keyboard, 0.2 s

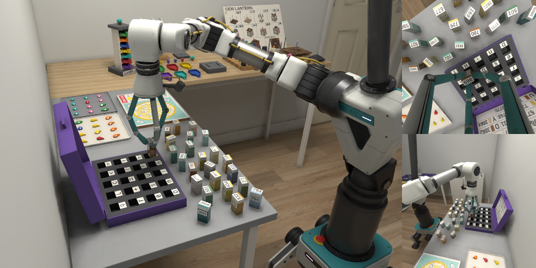R -126 484 809, 0 100 0, -59 0 -81, 19, tips 0 -17 199, 13 7 198, -14 8 199. Base. Camera 594, 1 49 87, 100 -3 0

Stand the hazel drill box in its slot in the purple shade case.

> a1 f17 q1 x16
